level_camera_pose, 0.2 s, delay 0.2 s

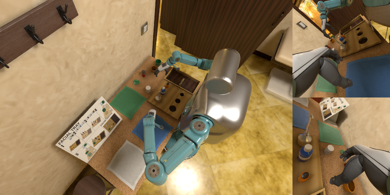R 148 1076 792, 0 100 0, -99 0 -15, 72, tips 15 3 125, 21 91 126, 4 90 126. L 58 1060 378, 0 100 0, -15 0 -99, 70, tips 15 -4 125, 21 -89 126, 4 -90 125. Base. Camera 1223, 1 89 46, 100 -1 0
R537769448500600500401500485072t500500500i500500500m500500500 L515765345500600500485500401070t500500500i500500500m500500500 B500500500

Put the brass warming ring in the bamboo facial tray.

R532773464500600500401500483077t500498500i500503500m500502500 L514765345499600500485500401070
